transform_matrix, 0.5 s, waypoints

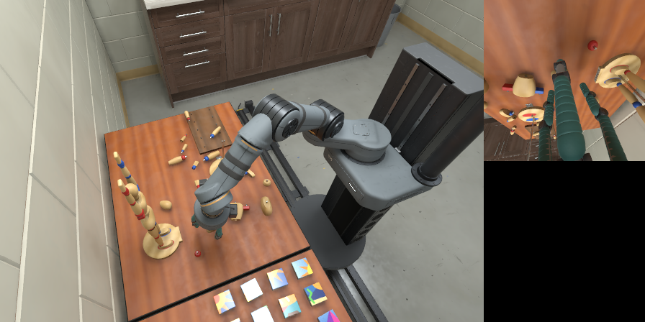R 620 11 57, 5 -22 -98, 76 64 -10, 74. Base. Camera 668 411 920, -23 -56 -79, -93 37 0
matrix: -0.650 0.758 0.052 0.620 0.734 0.644 -0.215 0.011 -0.196 -0.102 -0.975 0.057; gripper: 0.074
base: 0.000 0.000 0.000

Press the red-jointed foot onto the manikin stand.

matrix: -0.653 0.757 0.041 0.622 0.733 0.644 -0.220 0.008 -0.192 -0.113 -0.975 0.042; gripper: 0.041
